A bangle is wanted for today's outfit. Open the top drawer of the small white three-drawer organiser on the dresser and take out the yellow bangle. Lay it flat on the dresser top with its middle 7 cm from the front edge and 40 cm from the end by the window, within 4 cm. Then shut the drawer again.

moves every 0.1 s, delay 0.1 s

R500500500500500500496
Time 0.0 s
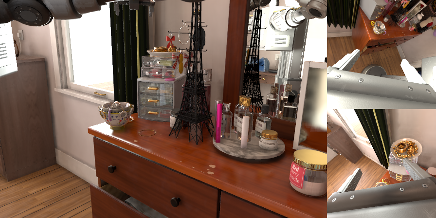C516 R471491538491553584600504508110e516473437 L347510530577564495523464410110e242490509

R501506501500501500500
R502515502500503500488
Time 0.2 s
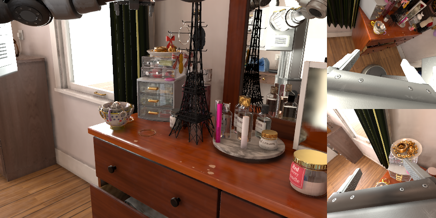C516 R471491538491553584600504508106e516473437 L347510530577564495523464410110e242490509

R504529504499507499500
R505542506499510499491
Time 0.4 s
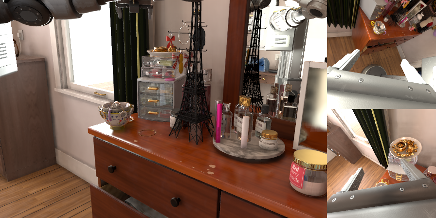C516 R472495539493553584600504505098e516473436 L347510530577564495523464410110e242490509

R507552508498511499500
R508557509498512499491
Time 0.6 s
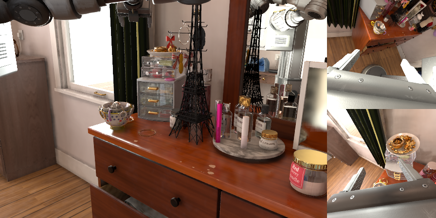C516 R473504540500554584600504498089e516475439 L347510530577564495523464410110e242490509

R509558508498513499500
R509558508499514499493
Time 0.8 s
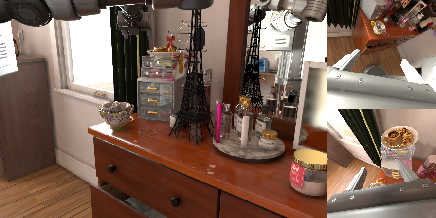C516 R474515542507555583599503490080e516478443 L347510530577564495523464410110e242490509

R510558508499513499500
R510558508499512499500
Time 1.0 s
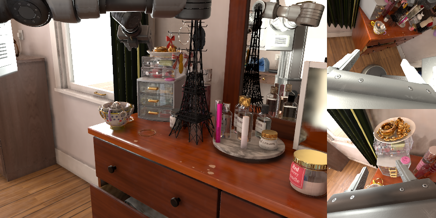C516 R476527544515556582598502481073e516485448 L347510530577564495523464410110e242490509

R511558508498510499500
R511557508499507499496
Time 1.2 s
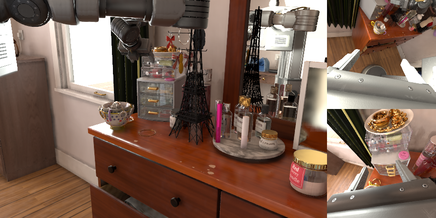C516 R478538545521557580596502473073e515491452 L347511530577564495523464410110e242490509

R512555507499506499500
R513550506500505499500
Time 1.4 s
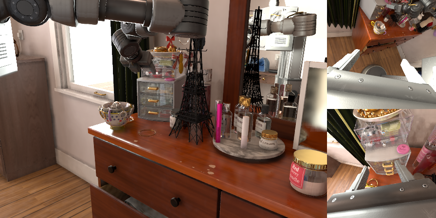C516 R480550547525557578595501469069e515496452 L347511530577564495523464410110e242490509

R510540505500504500500
R508528504
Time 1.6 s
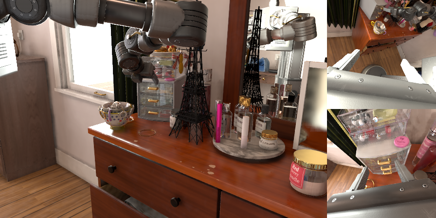C516 R483560548528558577594500465069e514501452 L347510530577564495523464410110e242490509

R503515503501501500500
hold
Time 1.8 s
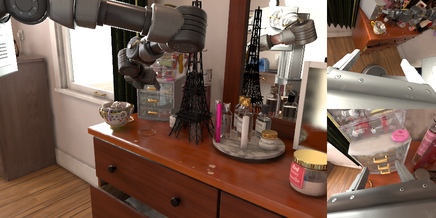C516 R484565549529558576593500464069e513504451 L347510530577564495523464410110e242490509

hold
R500499500
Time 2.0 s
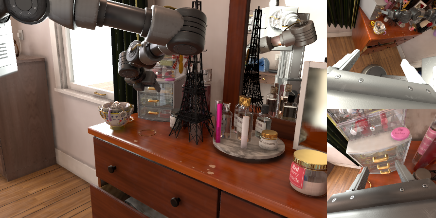C516 R484566549530557576593500464069e513506451 L347510530577564495523464410110e242490509

hold
hold
R502501506500501500495
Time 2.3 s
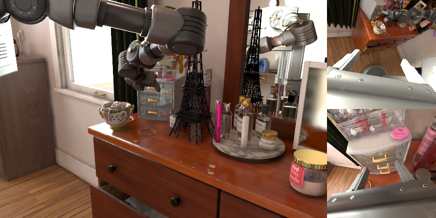C516 R484566549530557576593500464069e513506451 L347510530577564495523464410110e242490509

R504503512500501500491
R505504515
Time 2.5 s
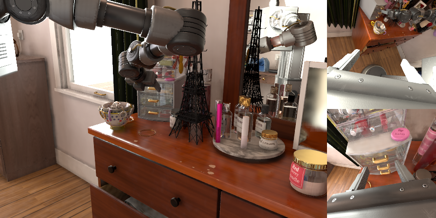C516 R485566550530557576593500463063e513506451 L347510530577564495523464410110e242490509

R504504513
R502502508
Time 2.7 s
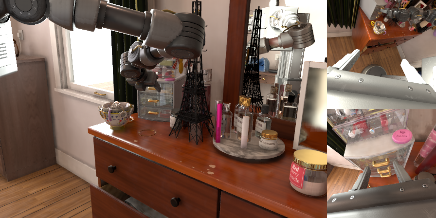C516 R486567553530557576593500463060e512509452 L347511530577564495523464410110e242490509

hold
hold
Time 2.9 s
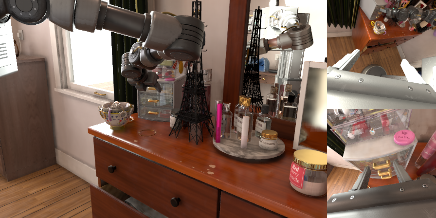C516 R486567555530557576593500463060e512510453 L347511530577564495523464410110e242490509

R500500499500501500460
R500500500500501500460
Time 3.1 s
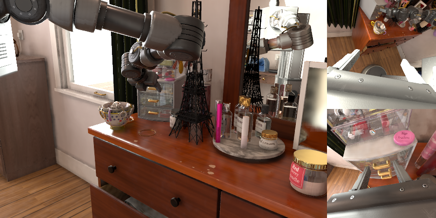C516 R486567555530557576593500463060e512510453 L347510530577564495523464410110e242490509

R500500501500500500460
R500500501500500500460
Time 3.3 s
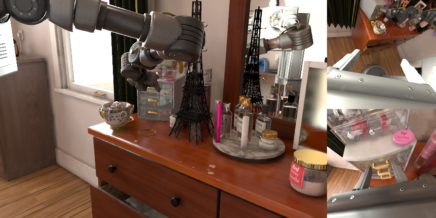C516 R487567555531557576592500462046e512510453 L347510530577564495523464410110e242490509

R499500500500500500490
R500500500500500500490
R500500500500500500490
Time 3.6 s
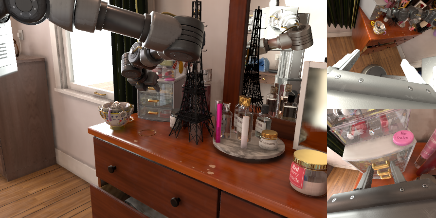C516 R487567555531557576593500462044e512510453 L347510530577564495523464410110e242490509

hold
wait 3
R496500493499500500500
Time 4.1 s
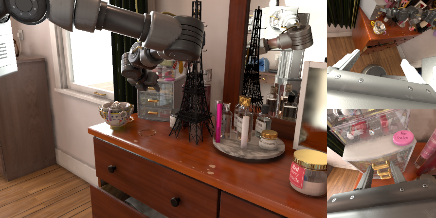C516 R487567555531557576593500462044e512510453 L347510530577564495523464410110e242490509

R493500484498500500500
R489500475497500501500
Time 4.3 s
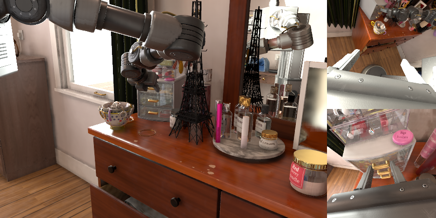C516 R486567553531558576593500462044e512510453 L347511530577564495523464410110e242490509

R487500469497499501500
R486500467497499501500
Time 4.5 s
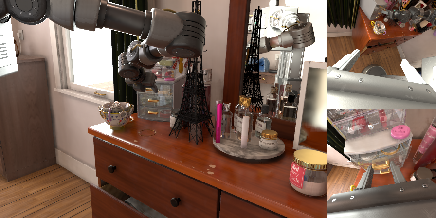C516 R484567548531559575592500462044e512508452 L347511530577564495523464410110e242490509

R486500467497499501500
R487500468496499501500
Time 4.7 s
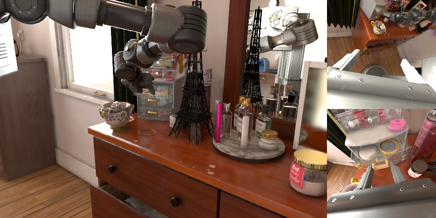C516 R481567542530561574592500462044e514505450 L347510530577564495523464410110e242490509

R487500470496499501500
R490500476
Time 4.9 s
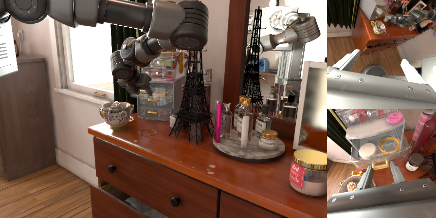C516 R479567536529563572593500462044e514502449 L347510530577564495523464410110e242490509

R493500483498500500500
R496500491
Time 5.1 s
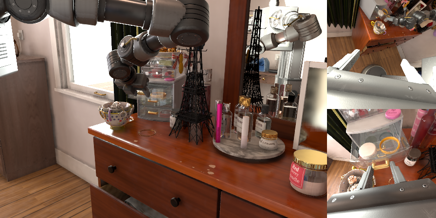C516 R477567531529564572593500462044e515499448 L347511530577564495523464410110e242490509

hold
hold
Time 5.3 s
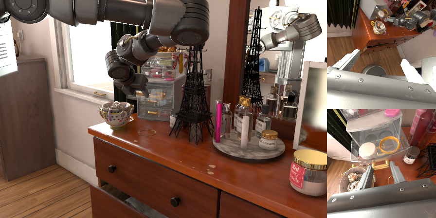C516 R476567530529564571592500462044e515499448 L347510530577564495523464410110e242490509

hold
R500500499500499500516
hold
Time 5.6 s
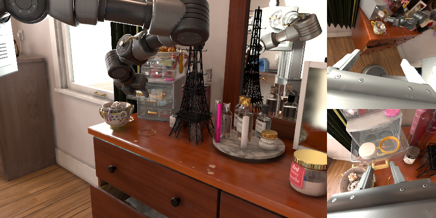C516 R476567530529564571592500462044e515499448 L347510530577564495523464410110e242490509

hold
R500500499
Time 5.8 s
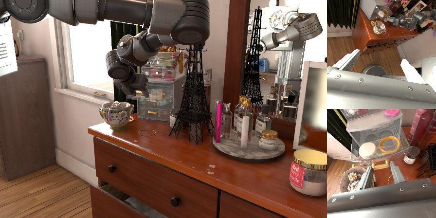C516 R476567530528564571593501463047e515498448 L347510530577564495523464410110e242490509

hold
hold
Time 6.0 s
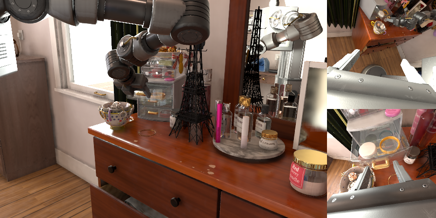C516 R476567530528564571593500463060e515498448 L347510530577564495523464410110e242490509

R499500500
R497499499499502501500
R498495499498503501500e495513518
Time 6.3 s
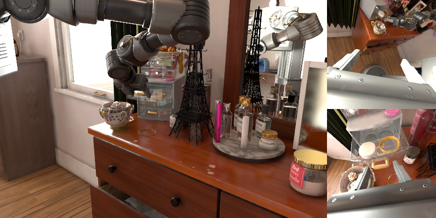C516 R476567530528564571593500463060e515498448 L347510530577564495523464410110e242490509

R499494498498504502500e491517527
R502492499498505501500e490518536
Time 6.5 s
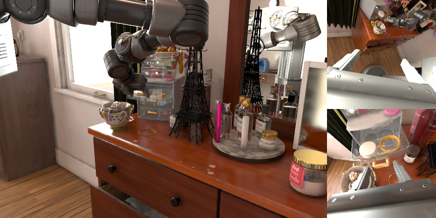C516 R475567529529565570592501461060e514500450 L347510530577564495523464410110e242490509

R504493500499504500500e490511531
R505493502e494498519
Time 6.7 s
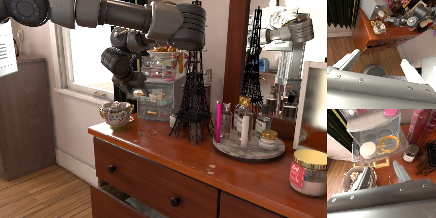C516 R475565529530567569591502459060e513504456 L347511530577564495523464410110e242490509

Re498490508
R503500500500501499500e502487506
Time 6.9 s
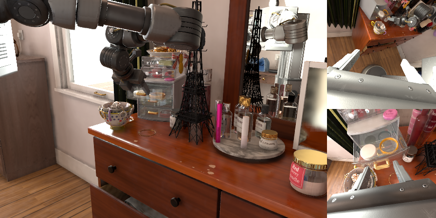C516 R476564529531566568591501458060e511504460 L347511530577564495523464410110e242490509

Re501487505
Re502487504
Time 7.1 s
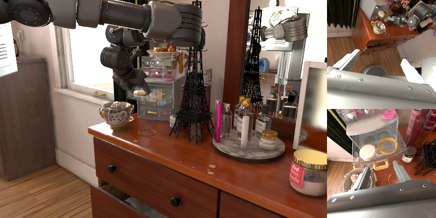C516 R476564529532566568590501457060e512501461 L347510530577564495523464410110e242490509

hold
Re502489503
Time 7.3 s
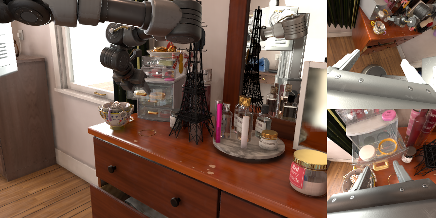C516 R476564529532566568590501457060e512499462 L347510530577564495523464410110e242490509

Re501488503
Re501487503
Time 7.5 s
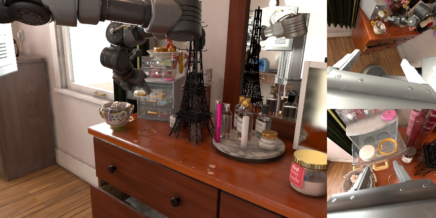C516 R476564529532566568590500457060e512497463 L347511530577564495523464410110e242490509

Re500489504
hold
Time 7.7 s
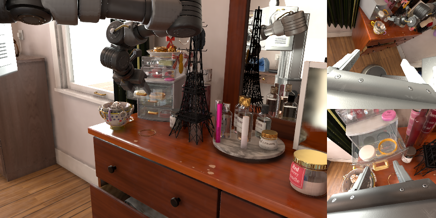C516 R476564529532566568590500457060e512495463 L347510530577564495523464410110e242490509

Re500490503
Re500489503
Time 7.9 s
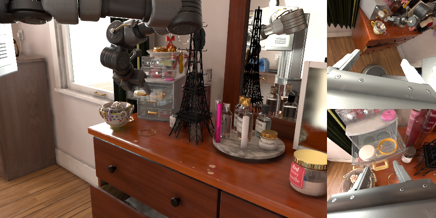C516 R476564529532566568590501457060e512493464 L347511530577564495523464410110e242490509

Re500488504
R498500499499501501496e497489512
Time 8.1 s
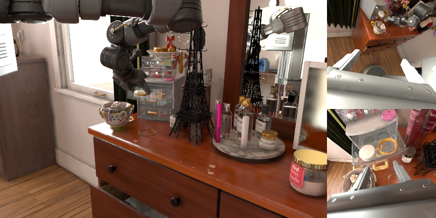C516 R476564529532566568590500457060e512491465 L347510530577564495523464410110e242490509

R498496499498503502500e488483532
R499490501498506502500e478475550
